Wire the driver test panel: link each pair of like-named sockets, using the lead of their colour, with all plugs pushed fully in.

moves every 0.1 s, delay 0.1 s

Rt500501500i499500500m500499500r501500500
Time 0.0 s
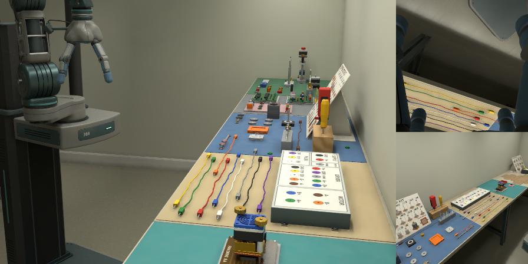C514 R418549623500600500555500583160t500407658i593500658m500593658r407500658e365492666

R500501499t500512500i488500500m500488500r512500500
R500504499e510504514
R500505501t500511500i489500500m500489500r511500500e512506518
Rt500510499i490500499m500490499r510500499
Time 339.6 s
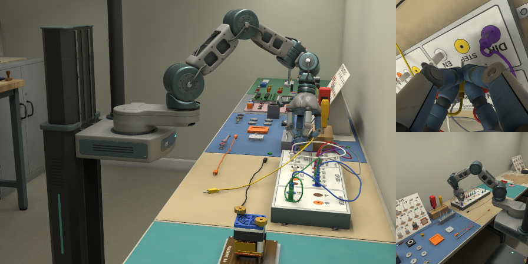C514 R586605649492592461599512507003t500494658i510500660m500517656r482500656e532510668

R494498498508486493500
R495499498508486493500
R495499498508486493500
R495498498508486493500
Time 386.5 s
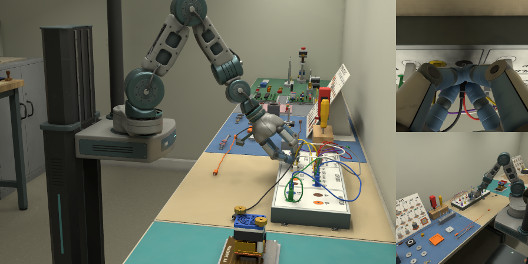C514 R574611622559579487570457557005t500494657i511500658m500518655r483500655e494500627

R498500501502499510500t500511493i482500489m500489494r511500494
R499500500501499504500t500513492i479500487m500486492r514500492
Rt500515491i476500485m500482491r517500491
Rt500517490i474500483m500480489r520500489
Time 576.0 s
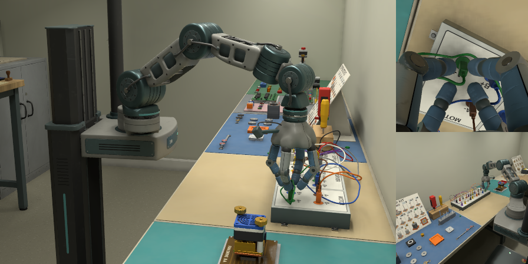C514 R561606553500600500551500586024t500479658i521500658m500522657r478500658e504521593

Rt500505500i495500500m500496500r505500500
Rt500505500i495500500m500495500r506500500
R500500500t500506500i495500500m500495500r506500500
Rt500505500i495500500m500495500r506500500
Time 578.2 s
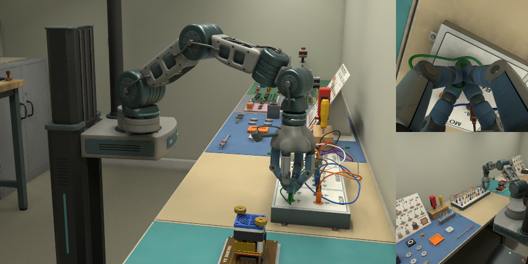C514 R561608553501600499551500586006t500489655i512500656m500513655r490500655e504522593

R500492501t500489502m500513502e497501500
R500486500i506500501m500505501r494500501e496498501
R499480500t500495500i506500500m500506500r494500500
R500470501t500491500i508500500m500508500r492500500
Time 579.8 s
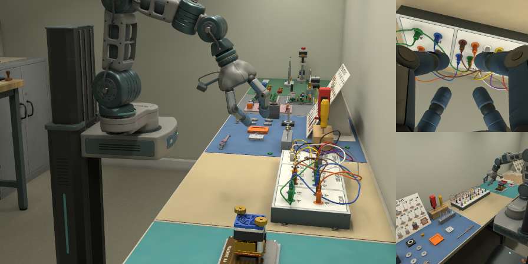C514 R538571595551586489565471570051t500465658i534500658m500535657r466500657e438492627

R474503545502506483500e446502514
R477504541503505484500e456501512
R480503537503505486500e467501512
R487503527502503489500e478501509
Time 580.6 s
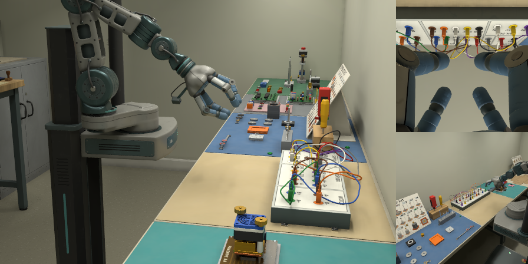C514 R525572620575564484559446560051t500465658i534500658m500535657r466500657e415493634

hold
R510499504502500504500t500505500i495500500m500495500r505500500
R522498509503501509500
R536498515504501512500t500505500i495500500
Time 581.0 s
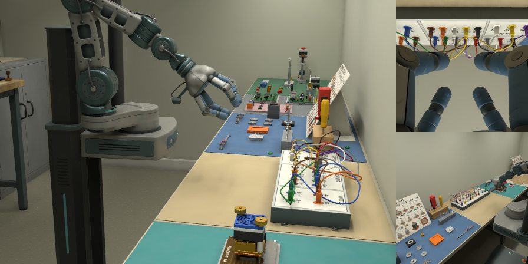C514 R528571621573567485561447559047t500467658i533500658m500533657r467500657e420492632

R545498521504501513500t500501500i498500500m500499500r501500500e558498486
R550498522504502514500t500507498i490500497m500491497r509500497e567500486
R551498522504502514500t500501500i499500500m500499500r501500500e570502493
R550498523504502514500t500506498i491500497m500491497r509500497e570505502
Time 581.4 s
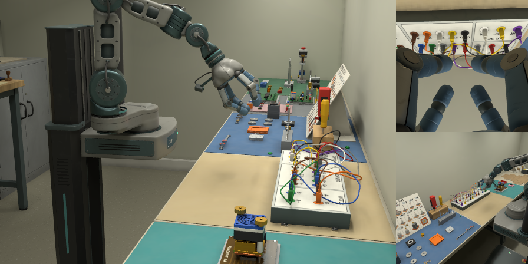C514 R547571629557581488572457554036t500473657i526500657m500527656r473500656e447492627

R549500522504502514500t500498501i503500501m500502501r498500501
R550504521504502514500r498500501
R550508521504502513500
R549512522504502513500m500502501
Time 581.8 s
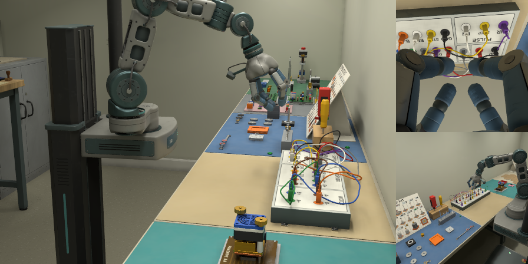C514 R568572639538592492582471550035t500472657i526500657m500527657r474500657e478497631

R547515521503502513500
R547519520503502512500
R546522519503502512500
R544526518503502512500
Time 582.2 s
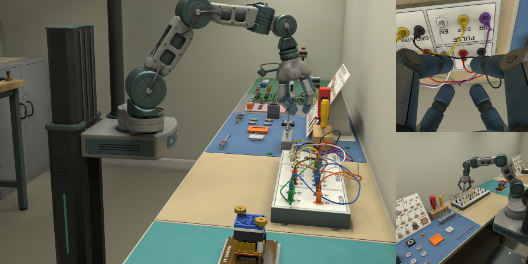C514 R587579648518598496588486546037t500472658i528500657m500528657r472500657e509508638

R541529517503502511500e561538514
R530533512503502509500
R517535506502501507500
R508530502501501503500
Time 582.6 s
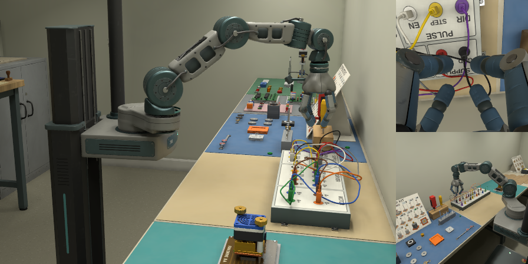C514 R602593654501600500590499543037t500472658i528500657m500528657r472500657e531522642

R502523501
R500512500
R499504500
R500500500500500500500
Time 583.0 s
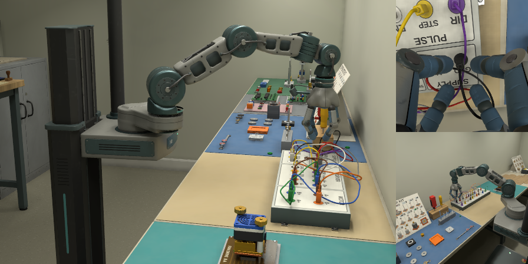C514 R603601655500600500590500543037t500472658i528500657m500528657r472500657e533524642

hold
hold
R502509499t500498500i502500500m500502500r498500500
R503518498500500499500
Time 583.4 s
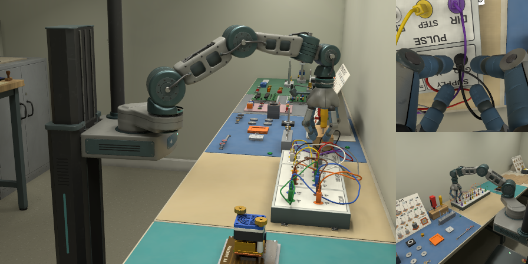C514 R603602655499600500590500543038t500472658i528500657m500528657r472500657e533525642

R502522499t500499500
R500521501
R501517503
R502514504e504510502
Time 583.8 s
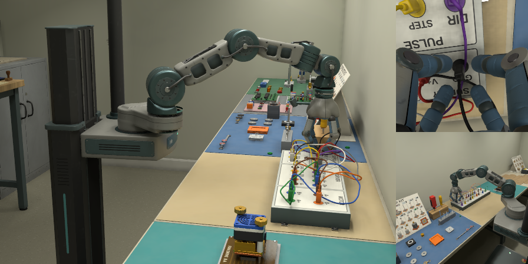C514 R604611655500600500590500543040t500470658i530500657m500530657r471500657e535528643

R503509506
R502506508r499500501
R503503510
R504501510
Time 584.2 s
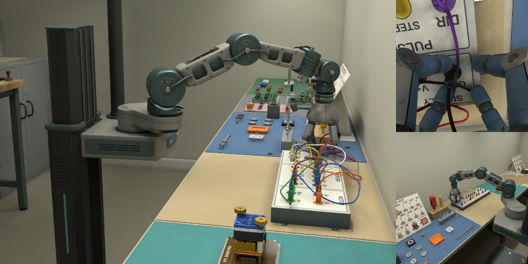C514 R605614658500600500590500543040t500470658i530500657m500530657r470500658e536531645

R504500510
R503500510r501500500
R503500510
R503500510
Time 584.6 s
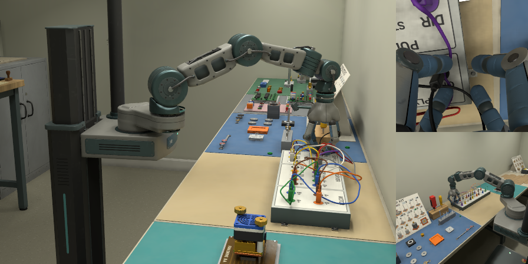C514 R606614662500600500591500542041t500470658i530500657m500530657r469500658e538531647

R502500507r502500499
R501500505
hold
hold
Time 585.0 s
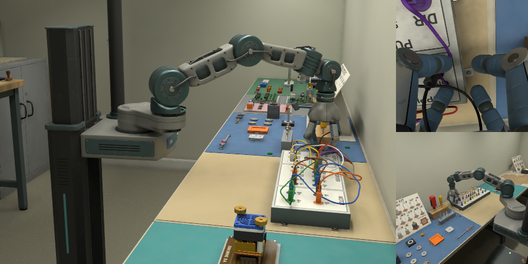C514 R607614663500600500591500542041t500470658i530500657m500530657r470500658e538532648

R500500505
R501500507
R502500509
R502501505
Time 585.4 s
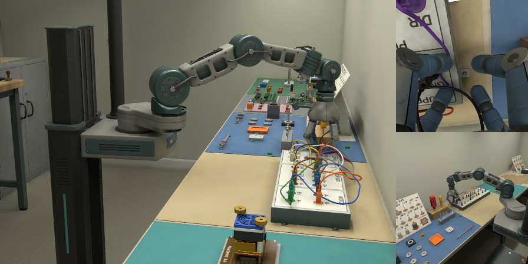C514 R607614665500600500590500543041t500470658i530500657m500530657r470500658e539532649

hold
R501500500t500501499
hold
Rt500502499
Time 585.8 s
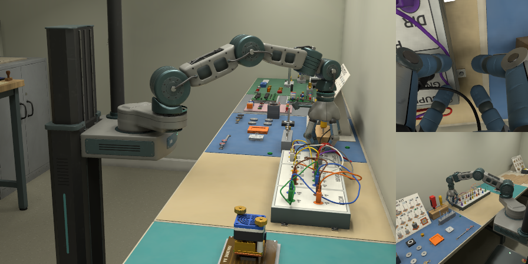C514 R608614666500600500590500543041t500470657i530500657m500530657r470500657e539532650

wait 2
R500497499
R500494499
R499491497
R498489496t500500501
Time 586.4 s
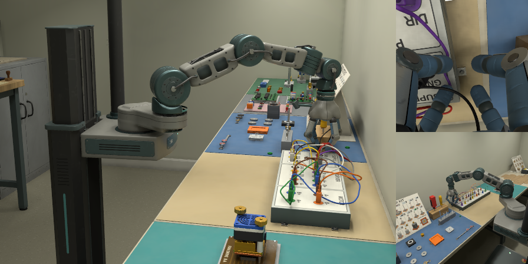C514 R608612665500600500590500543040t500471657i530500657m500530657r471500657e539531649

R496487492r499500500
R496487489t500499500m500499500r501500500
R494489485t500504498i493500498m500493498r507500498
R493492483t500504500i496500500m500496500r504500500
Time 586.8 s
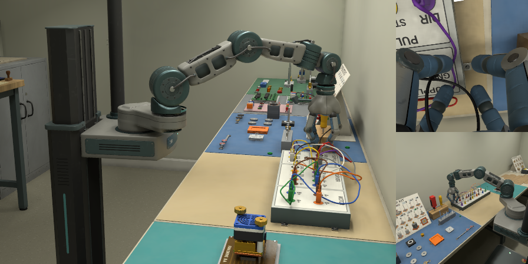C514 R606607661500600500590500543040t500471657i530500657m500530657r471500657e536528646

R493495483t500508498i489500496m500489496r511500496
R494498486t500516493i477500488m500477488r523500488e494498491
R496499490t500503499i495500499m500495499r505500499e496501493
R498500494t500506498i490500496m500489496r510500496
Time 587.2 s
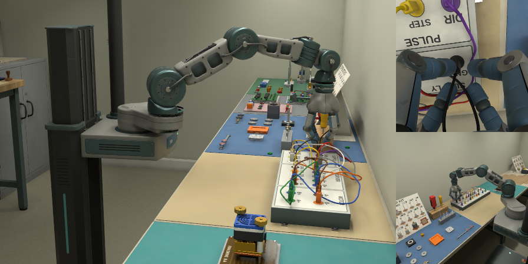C514 R603605655500600500590500543013t500483653i514500651m500515652r486500652e533526642

R499501498t500490505i514500507m500514507r485500507
Rm500515506r485500506
Rm500517507r482500507
Rm500506502r494500502
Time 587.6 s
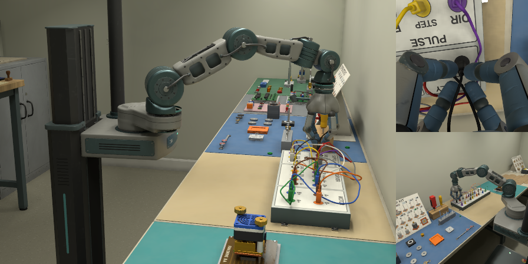C514 R603605654500600500590500543030t500476657i522500656m500525657r475500657e533526642

Rm500499500r501500500
hold
Rm500497499r503500499
hold
Rt500505500i496500500m500493499r507500499
R499502500
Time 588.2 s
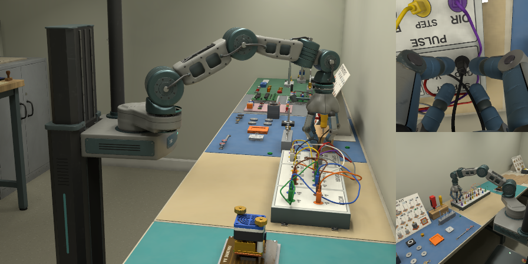C514 R603605654500600500590500543033t500475657i525500657m500527658r474500658e533526642

R499503499t500505500
R500504499t500505500i496500500m500495500r505500500
R500503500t500505500i496500500m500495500r504500500
Rt500505500i496500500m500495500r504500500
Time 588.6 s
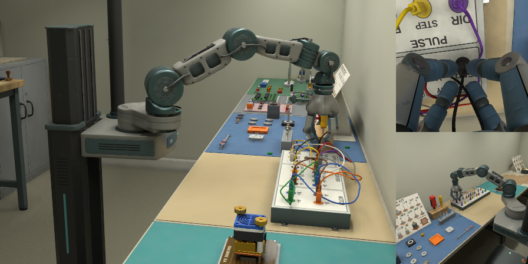C514 R603607654500600500590500543020t500481658i521500657m500520658r481500657e533527642

R500501500t500505500i496500500m500495500r505500500
Rt500505500i496500500m500494500r505500500
Rt500505500i496500500m500494500r505500500
Rt500505500i496500501m500494500r506500500
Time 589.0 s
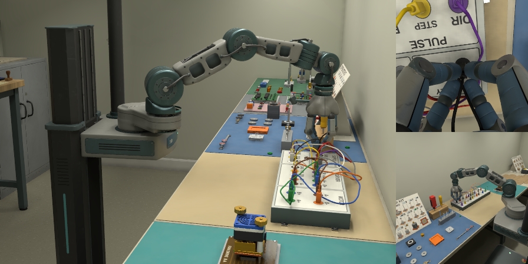C514 R603607654500600500590500543009t500487658i516500657m500515658r485500658e533527642

Rt500505500i496500500m500493499r506500499
R500501500t500501500i495500500m500492499r507500499
R500502500t500500499i494500499m500496498r508500498
R500506500i499500500r509500498
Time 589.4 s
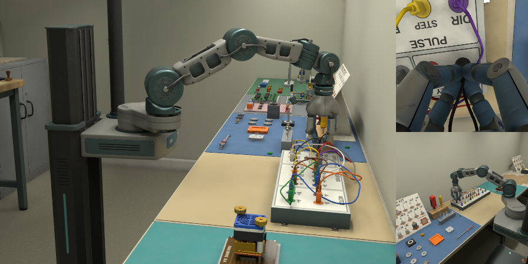C514 R603607654500600500590500543004t500489659i513500658m500513660r487500660e533527642

R500509500t500507497i492500496m500488494r512500494
R500511500t500517490i477500485m500473483r526500483
R499512500t500516491i479500486m500474484r524500484
R499512500t500515491i479500486m500474484r525500484
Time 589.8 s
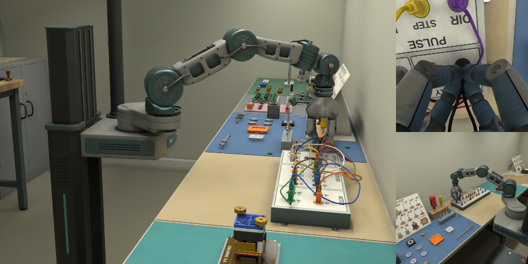C514 R603608654501600500590499543001t500491657i511500657m500511659r489500659e533527642

R499513500t500516491i478500486m500473484r525500484
Ri477500486m500472483r526500483
R500513500t500517490i476500485m500471482r527500482
Rt500518490i475500484m500470481
Rt500518489i474500483m500469480r529500480
hold
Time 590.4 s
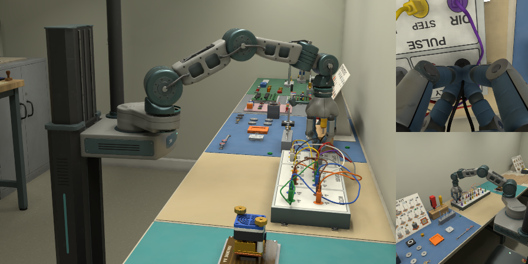C514 R603608654501600500591499542001t500491657i511500657m500511658r490500658e533527642

R500509500t500510493i483500489m500479486r519500487
R500506500t500495498i501500497m500499495r500500495
R500503500t500485500i513500500m500513499r486500499
R499500500t500483501i516500501m500515500r484500500
R499496500t500485502i516500502m500516501r483500502
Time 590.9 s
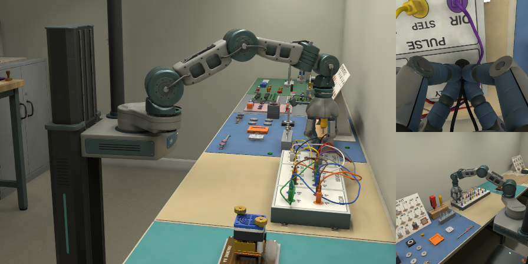C514 R603609654500600500590500543021t500480656i519500656m500519657r482500656e533527642

R500493500t500494501i507500501m500508500r488500501
R500487499t500499501m500502501r497500501
R500479499t500494500i506500500m500506500r493500500
R500468500t500489500i511500500m500511500r490500500
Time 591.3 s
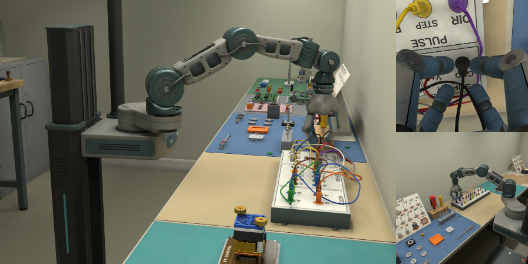C514 R603603654500600500591500543036t500473658i527500657m500528658r472500657e533525642

R498461500e495488500
R489457496499499498500e481482497
R478457491499499495500
R465462487498499491500t500499500
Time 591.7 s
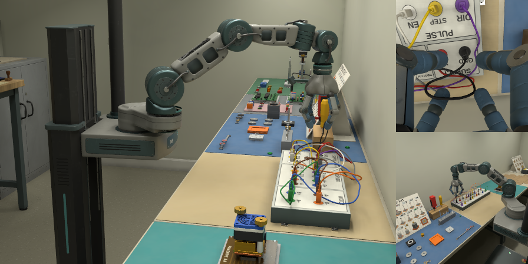C514 R598585652504600499590496543057t500463657i537500657m500538657r462500657e524516640

R457471485497498488500
R452476483497497486500
R450479481497497486500
R449483481496498486500
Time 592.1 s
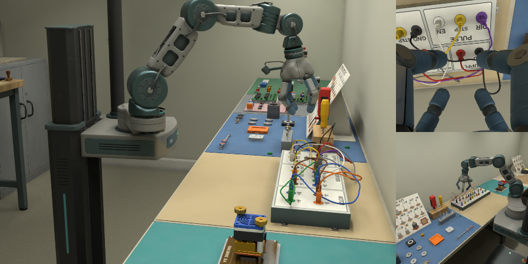C514 R579574644525597496586480547057t500462657i537500657m500538657r462500657e493501634

R449488482496498486500
R448493482496497486500
R447497480495497486500
R447501480495498486500
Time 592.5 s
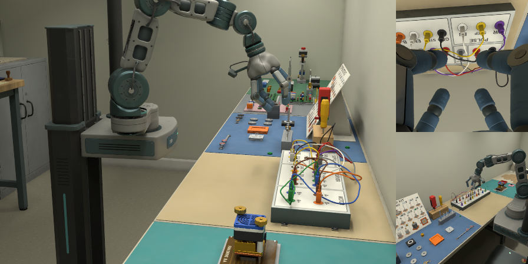C514 R558570636546588491578465552057t500462657i537500657m500538657r462500657e460493628

R448503481495498486500
R451504482496498487500
R457504483496498488500
R468504488497498490500e457503501
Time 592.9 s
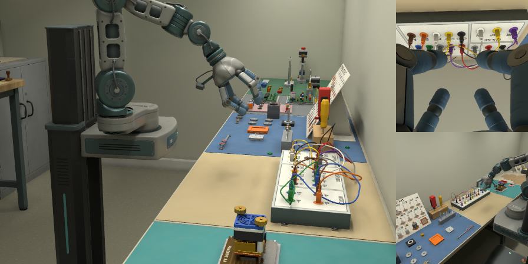C514 R537571628564576487567453557057t500462657i537500657m500538657r462500657e431492625

R480503492497499493500e472502504
R490502496
hold
hold
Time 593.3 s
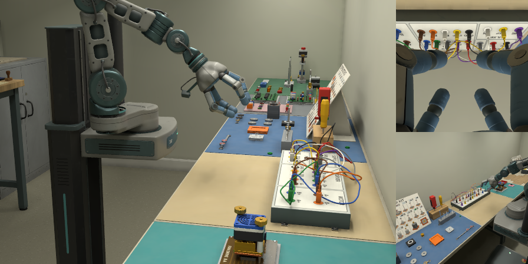C514 R532571626569571485563450559057t500462657i537500657m500538657r462500657e424493626

R500500500500500500500
hold
R500500500
hold
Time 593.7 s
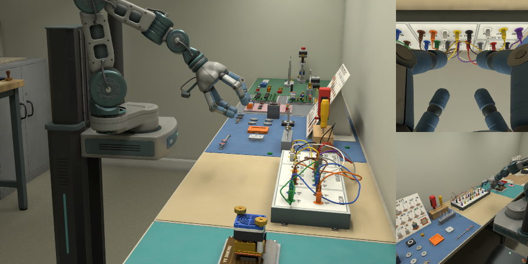C514 R532571626569571485563450559057t500462657i537500657m500538657r462500657e424493626

hold
hold
hold
hold
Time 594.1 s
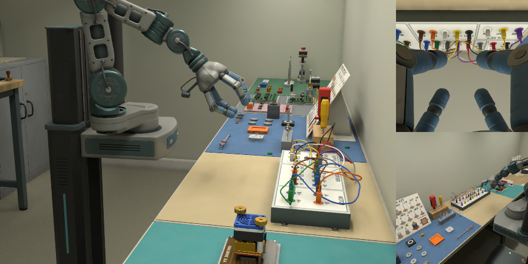C514 R532571626569571485563450559057t500462657i537500657m500538657r462500657e424493626

hold
hold
hold
hold
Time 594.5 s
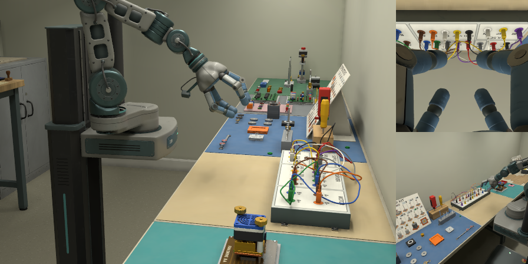C514 R532571626569571485563450559057t500462657i537500657m500538657r462500657e424493626

done
